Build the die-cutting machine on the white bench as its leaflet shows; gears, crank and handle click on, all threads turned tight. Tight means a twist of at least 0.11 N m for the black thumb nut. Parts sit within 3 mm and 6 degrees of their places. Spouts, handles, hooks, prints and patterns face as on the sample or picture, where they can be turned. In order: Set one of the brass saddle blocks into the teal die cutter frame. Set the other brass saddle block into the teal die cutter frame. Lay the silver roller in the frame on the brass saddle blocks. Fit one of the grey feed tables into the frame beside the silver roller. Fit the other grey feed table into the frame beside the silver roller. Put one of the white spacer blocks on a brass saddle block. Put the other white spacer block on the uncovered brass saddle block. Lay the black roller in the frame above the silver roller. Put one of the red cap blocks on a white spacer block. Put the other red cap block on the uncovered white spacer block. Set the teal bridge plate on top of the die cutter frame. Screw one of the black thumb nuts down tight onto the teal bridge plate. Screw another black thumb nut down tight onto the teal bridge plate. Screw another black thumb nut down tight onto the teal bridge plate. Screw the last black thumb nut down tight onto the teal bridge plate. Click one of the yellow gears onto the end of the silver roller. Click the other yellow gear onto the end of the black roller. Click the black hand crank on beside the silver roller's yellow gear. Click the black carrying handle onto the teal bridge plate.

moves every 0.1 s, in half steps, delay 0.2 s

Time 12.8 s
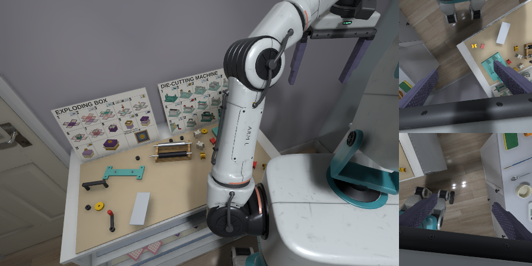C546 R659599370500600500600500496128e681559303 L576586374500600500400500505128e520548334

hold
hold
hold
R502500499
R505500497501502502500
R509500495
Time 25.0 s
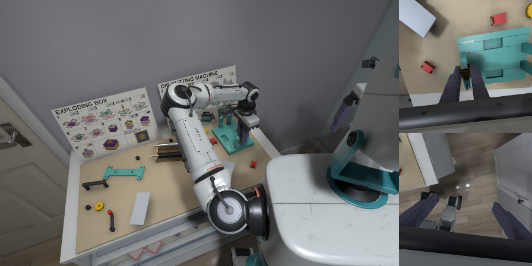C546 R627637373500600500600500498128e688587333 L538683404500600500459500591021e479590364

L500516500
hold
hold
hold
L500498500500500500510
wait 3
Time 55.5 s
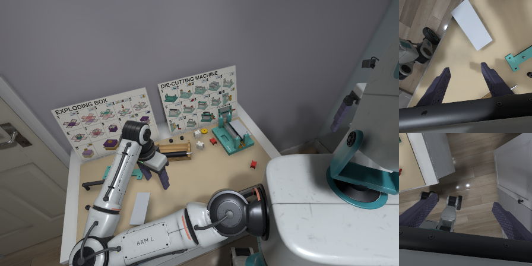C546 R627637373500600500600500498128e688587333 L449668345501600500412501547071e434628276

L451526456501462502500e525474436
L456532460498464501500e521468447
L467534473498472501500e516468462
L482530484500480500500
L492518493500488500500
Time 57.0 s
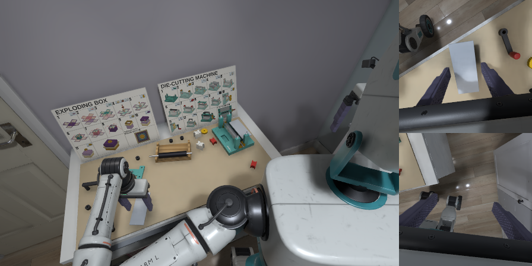C546 R627637373500600500600500498128e688588333 L432687330500600500400500504071e442620255

L500500500500500500460
L500500500500500500460
L500500500500500500460
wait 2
L500500500500500500460
L500500500500500500490
L500500500500500500490
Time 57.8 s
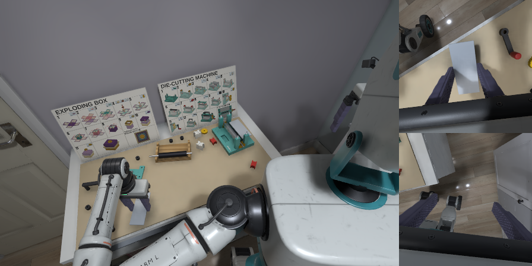C546 R627637373500600500600500498128e688588333 L432688330500600500400500504052e442620255

L500500500500500500490
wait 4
L503472505500498500500
L511446512500496500500e493504513
L534440534500494500500
L556444556500490500500
L570454569498490501500
L574462573499490498500
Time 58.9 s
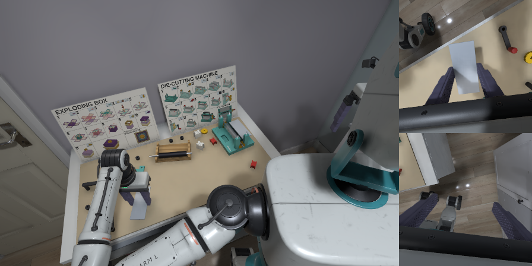C546 R627637373500600500600500498128e688587333 L436678334500600501400500501052e440620259

L574468573501488497500
L574472573502488499500
L575474575500488500500
L576478577499488498500
L576480577502488499500
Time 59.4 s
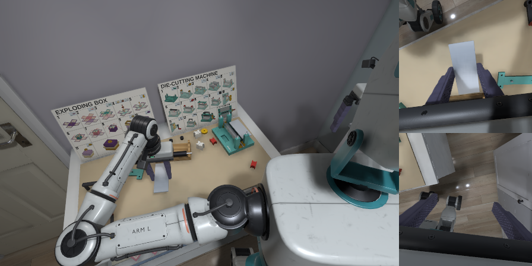C546 R627637373500600500600500498128e688587333 L456668353499600500400499491052e431616284

L576482577502490499500
L576482577502490499500
L577484579502488499500
L579488578502488499500e537482601
L578490576502490499500e545478596
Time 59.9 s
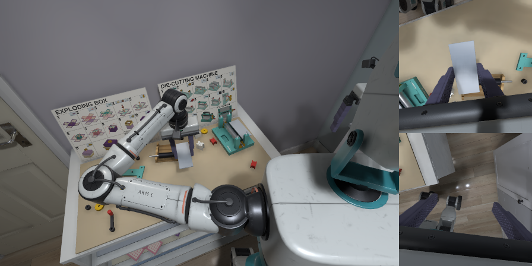C546 R627637373500600500600500498128e688587333 L477662374499600500402499480052e433612316

L576492577502490499500e551482590
L577494579502490499500e558486587
L577498579503490501500
L577502579503488501500
L576510577502488499500
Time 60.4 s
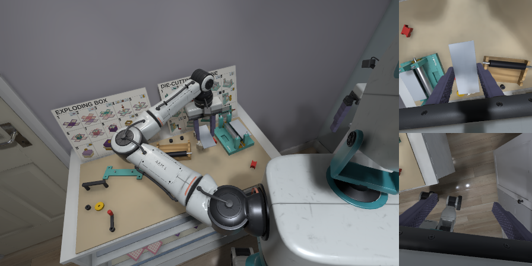C546 R627637373500600500600500498128e688587333 L499660396500600499405500470052e447607343

L572520574502490499500
L557542558502492499500
L538564541502494499500
L516570521502496499500e516526512
L503560505e497518499
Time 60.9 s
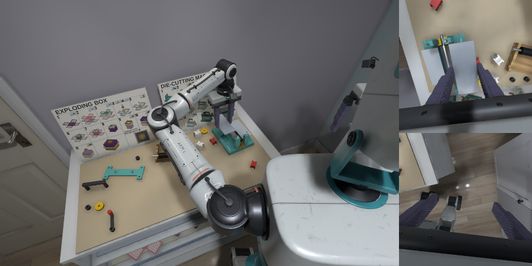C546 R627637374500600500600500498128e688587333 L519665415499600499408499461052e467608362

L497534499
hold
hold
hold
L498512501
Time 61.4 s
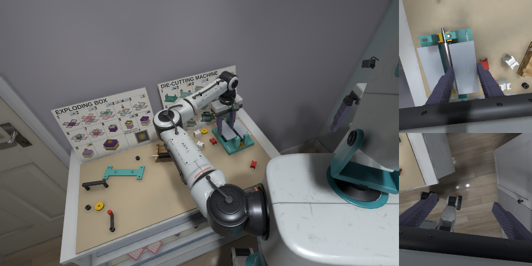C546 R627637373500600500600500498128e688587333 L521677417500600500409500459052e469612363

L498526501
L497528499
L497520499
L500516500
L500514500
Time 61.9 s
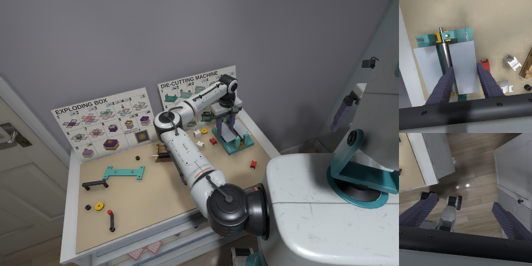C546 R627637373500600500600500498128e688587333 L520681418500600500409500459052e469614363

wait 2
L498502501
hold
L498502501501500502510
L498502501501500502507
hold
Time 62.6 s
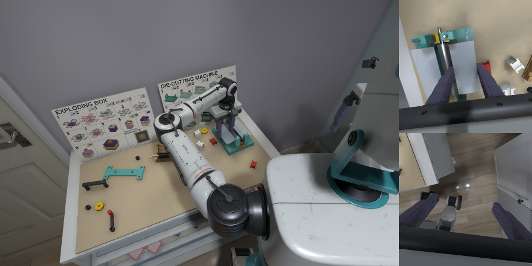C546 R627637373500600500600500498128e688587333 L520684417500600500409500459052e469615363

hold
hold
hold
hold
L500480500500498500500
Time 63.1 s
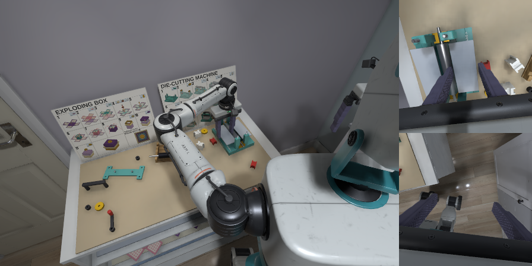C546 R627637373500600500600500498128e688587333 L520684417500600500409500459059e468615363

L495462498500494500500
L476462493501484502500
L453476485500472500482
L439490481500466500500
L436500478500464500500
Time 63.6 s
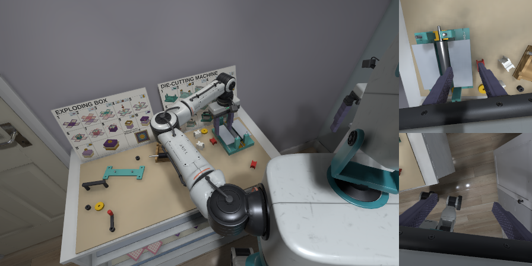C546 R627637373500600500600500498128e688587333 L517677416499600501413500451059e467613362

L436506478498464501500
L436510478498466501500e458500461
L436514478500466500500e460498460
L441518480500466500500
L456520485500472500500
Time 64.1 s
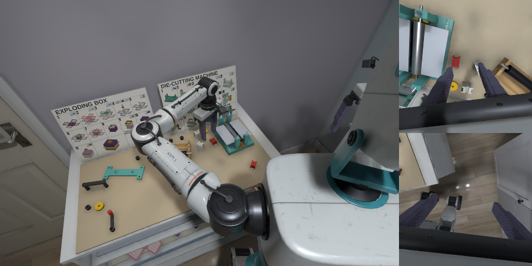C546 R627637373500600500600500498128e688587333 L499678411499600500434500425059e454613352

L473522492498482501500
L486514496498490501500
L496504500500496500500
L500500500
hold
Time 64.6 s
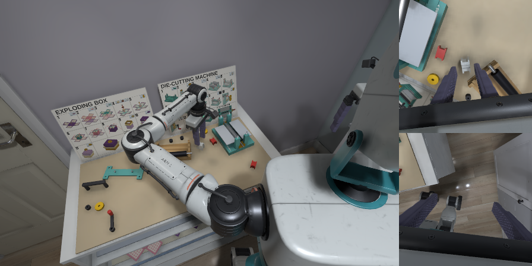C546 R627637373500600500600500498128e688587333 L490683408499600500450500414041e448615346

hold
hold
L500522500500502500500
L497542499499502498500
L497542499499502498500
L498530501
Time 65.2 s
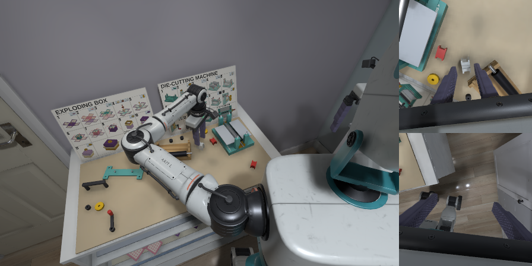C546 R627637373500600500600500498128e688587333 L490684408499600500449500414041e448615346

L500516500
hold
hold
L500500500500500500460
hold
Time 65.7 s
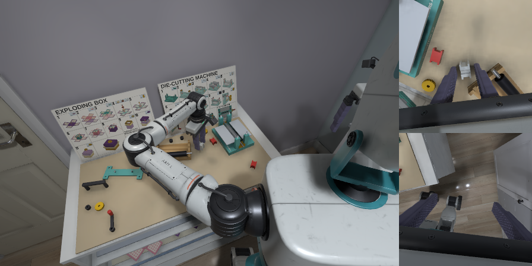C546 R627637373500600500600500498128e688587333 L490691408500600500448500415041e448618345

hold
hold
hold
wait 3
L500486500
L500474500500506500500
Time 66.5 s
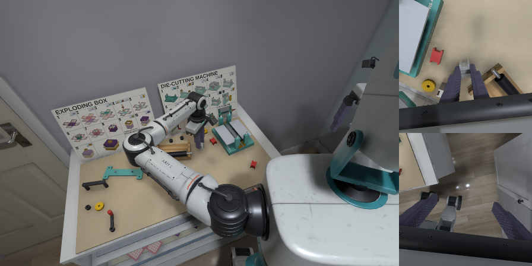C546 R627637373500600500600500498128e688587333 L490691408500600500448500415021e448618345

L500480500500538500500
L500494500500570500500
L500500500500586500500e501496502
L500500500500588500500
L500498500500588500500
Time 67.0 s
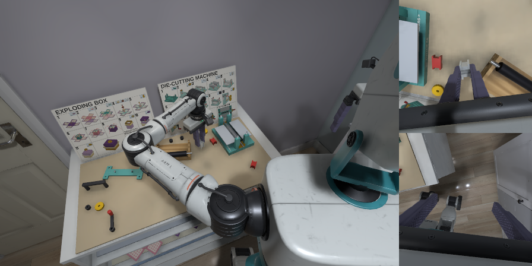C546 R627637373500600500600500498128e688587333 L490688408500600500421500438021e448617345

L500500500500588500500
L500500500501590502500e501496502
L503498501501584502500
L512482500500560500500
L524466498500536500500
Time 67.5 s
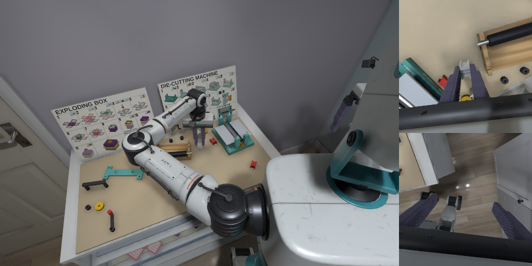C546 R627637373500600500600500498128e688587333 L490688408500600500401500517021e448617345

L544452497500530500500
L561446494500532500500
L571446496500534500500e532476533
L573450497498536501500e533474532
L574454494498536501500e540476535
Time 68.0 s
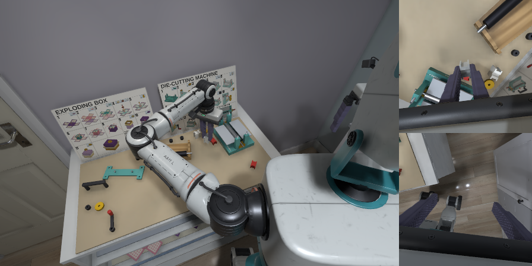C546 R627637373500600500600500498128e688587333 L501676407500600500415500552021e451613349

L574456494499534498500e541480534
L577456495499534498500e542480532
L577460495500534500500e548482533
L579464495500536500500e551478531
L578472496500534500500e552480529
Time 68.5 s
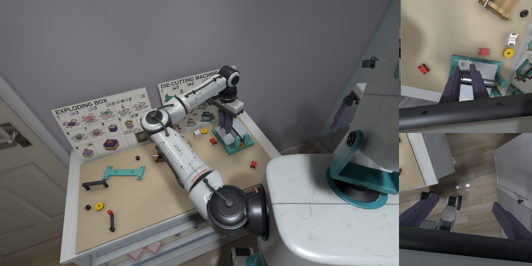C546 R627637373500600500600500498128e688587333 L521664405499600500437500578021e462607358

L562492496500528500500e542496523
L544516497499520498500e526508515
L522536499499510498500
L507542501
L500530500
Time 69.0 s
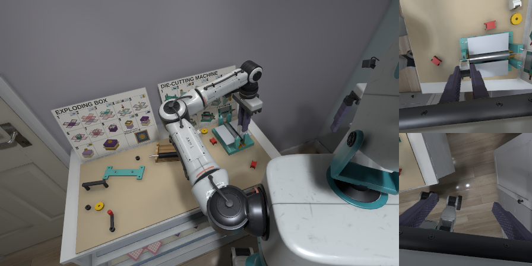C546 R627637373500600500600500498128e688587333 L538662404499600499459500591021e475604365

hold
hold
hold
L500508500502500499500
L500518500
L500528500
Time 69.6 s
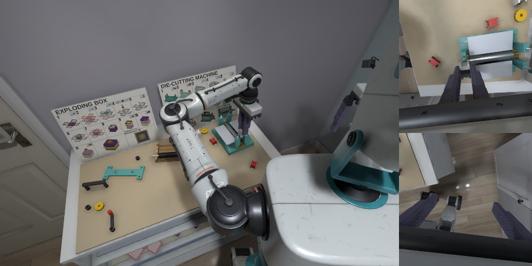C546 R627637373500600500600500498128e688587333 L538667404500600499459500591021e475607366

L500534500
L500544500
L500552500
L500542500
L500526500
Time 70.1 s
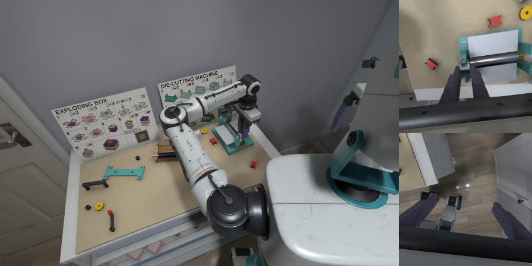C546 R627637373500600500600500498128e688587333 L538675404500600500459500591021e474611366

L500512500
hold
hold
L500500500500500500510
hold
hold
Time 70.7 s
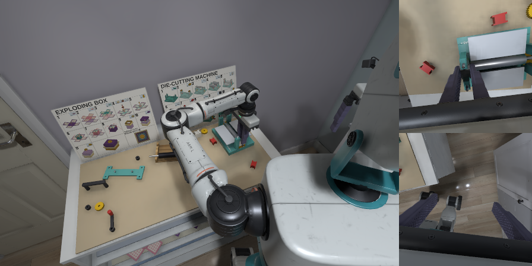C546 R627637373500600500600500498128e688587333 L538682404500600500459500591021e474615366

hold
hold
hold
L500474500
L498450501
L496434500e499466498
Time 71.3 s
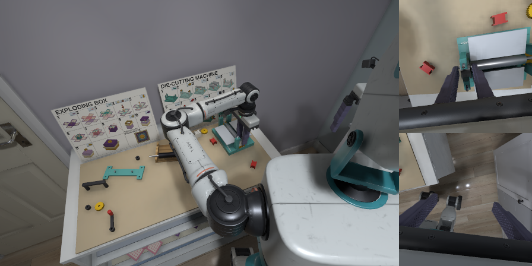C546 R627637373500600500600500498128e688587333 L538681404500600500459500591031e474615366

L487436505500500500510e498464496
L458456518500498500500
L428482530
L414502538500496500500
L410512540500496500500
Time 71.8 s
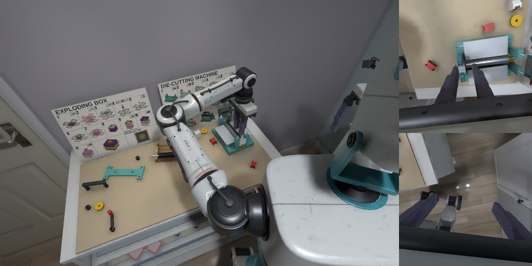C546 R627637373500600500600500498128e688588333 L532667407500600500458500591031e472608364

L410518540500496500500
L411522537500496500500e471504480
L411526537501496502500
L412528539501496502500
L415536537501496502500
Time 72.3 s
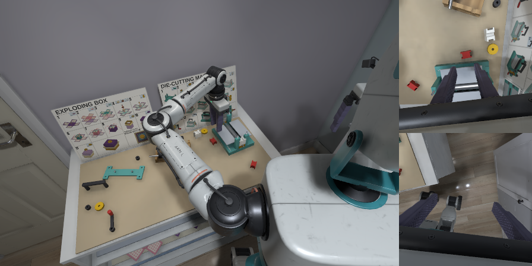C546 R627637373500600500600500498128e688587333 L507671418501600500455500589041e462610358

L423538535503496501500
L441538525
L463534516500498500500
L484520509
L497506504
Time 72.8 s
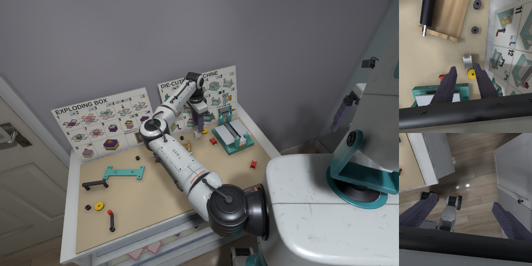C546 R627637373500600500600500498128e688587333 L488681426501600500452500588041e459614356

hold
hold
L500522500501500502500
L500542500501502502500
L500542500
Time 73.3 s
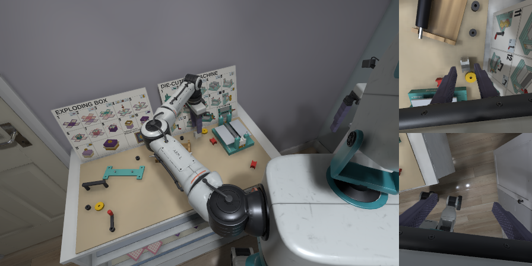C546 R627637373500600500600500498128e688587333 L487683427500600500452500588041e460615357

L500530500
L502516499
L500504500
hold
L500500500500500500460
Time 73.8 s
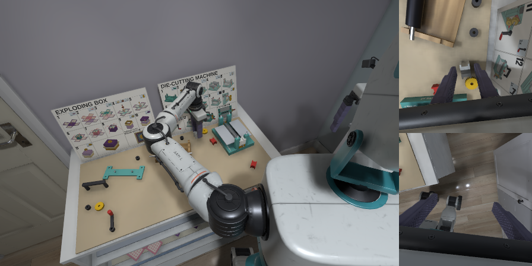C546 R627637373500600500600500498128e688587333 L487691427500600500453500588041e460619357

L500500500
hold
hold
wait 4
L500474500e496480497
L504448503
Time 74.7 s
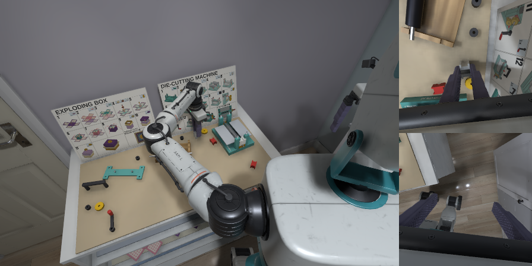C546 R627637373500600500600500498128e688587333 L487691427500600500453500588021e460619357

L520428507500502500500
L539420513500504500500
L556422520
L570430524500504500500
L576440527
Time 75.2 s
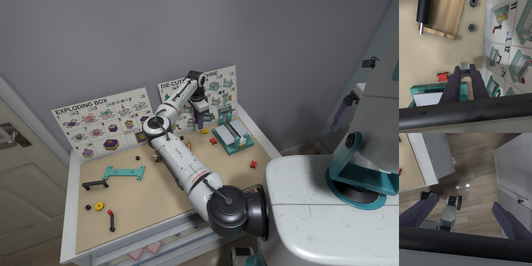C546 R627637373500600500600500498128e687588333 L491677429500600501454499589021e462613359

L580448529500504500500
L584458529500504500500
L584466529501504502500e583474528
L565492524
L543516516502502499500
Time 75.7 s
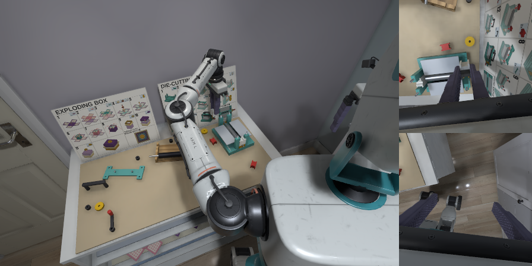C546 R627637373500600500600500498128e687588333 L512661436500600500457500590021e481606368

L520538507
L506542503
L498530501500500500500
hold
L500500500
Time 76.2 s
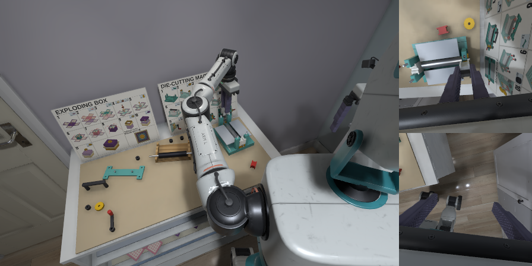C546 R627637373500600500600500498128e688587333 L523666439500600501458499591021e491607371

hold
L500500500
L500508500
L500518500498500501500
L500528500
L500534500
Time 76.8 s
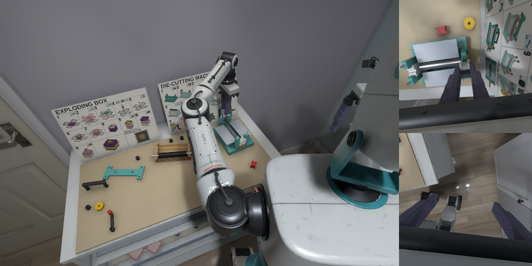C546 R627637373500600500600500498128e688587333 L522668439500600500459499591021e490608371

L497546499
L500550500
L498542501500500500500
L500526500
L499512498
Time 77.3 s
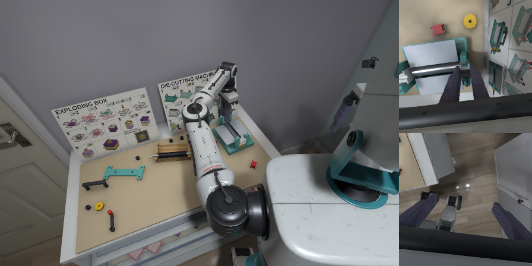C546 R627637373500600500600500498128e688587333 L522679439500600500459500591021e490613371

hold
hold
L500500500500500500510
hold
hold
hold
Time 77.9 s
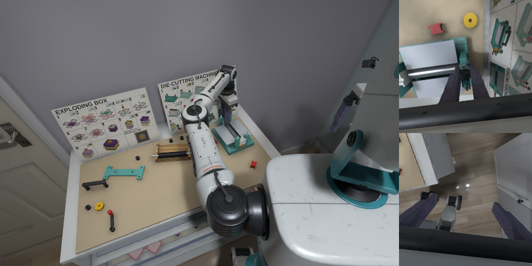C546 R627637373500600500600500498128e688587333 L522682439500600500459500591021e490615371

L500500500
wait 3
L500470500
L499442498e500466500
L489428492500502500500e488458495
L474432482498506501514
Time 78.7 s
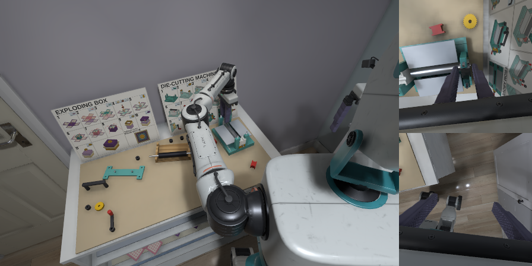C546 R627637374500600500600500498128e688587333 L522677439500600500459500591031e490614371

L448454462500510500500
L423480446500512500500
L408498436499514498500
L408506436497514499500
L408512436498514501500e411506437
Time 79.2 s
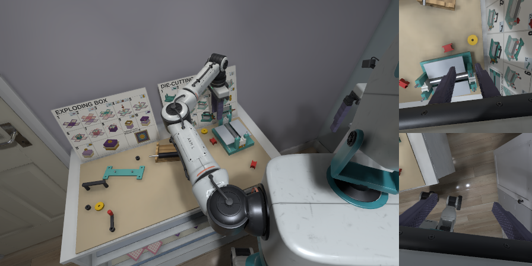C546 R627637373500600500600500498128e688587333 L509665430499600501466499594045e476607366

L411516437498514501500e421506434
L411518437497514499500e428508430
L411522437497514499500
L412524439500514500500
L414530438500514500500
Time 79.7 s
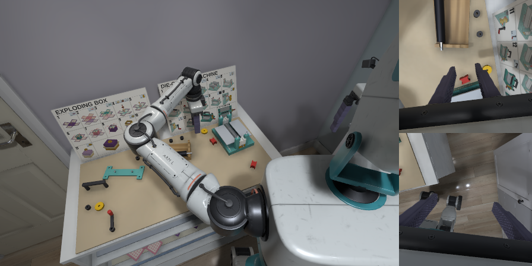C546 R627637373499600500600500498128e688588333 L484669413500600500479500598045e451610349

L416536441497514499500
L422540445497514499500
L440542457498510501500
L462538473501508502500
L483524489
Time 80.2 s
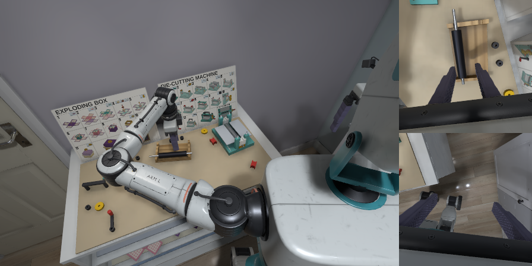C546 R627637373500600500600500498128e688588333 L461678397500600500492500600045e437614328

L494508497
hold
hold
L500516500
L500532500497500499500
L499538498
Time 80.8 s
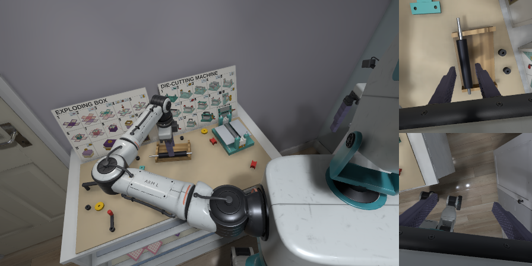C546 R627637373500600500600500498128e687588333 L458683395500600500495500600045e435616323

L500536500
L500528500e500498500
L500520500
L500510500
L500504500
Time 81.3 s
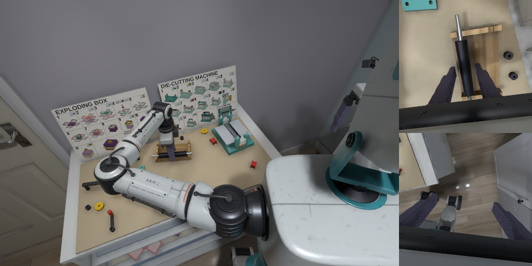C546 R627637373500600500600500498128e688587333 L458691395500600499495501600045e435617324

hold
L500500500502500499460
L500500500500500500460
L500500500500500500460
hold
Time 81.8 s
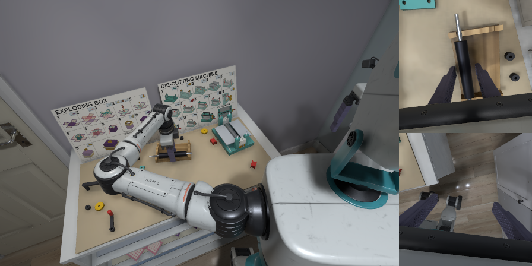C546 R627637373500600500600500498128e688587333 L458693395500600500495500600045e435617323

L500498500500500500460
L500500500500500500474
hold
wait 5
L500484500
L500468500
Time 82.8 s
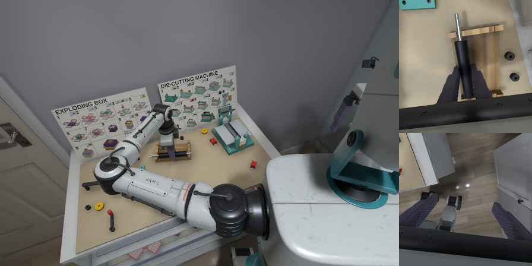C546 R627637373500600500600500498128e688587333 L458693395500600500495500600026e435617323

L501460502
L500464500500494500500
L500478500500458500500
L500490500500420500500
L500498500500404500500
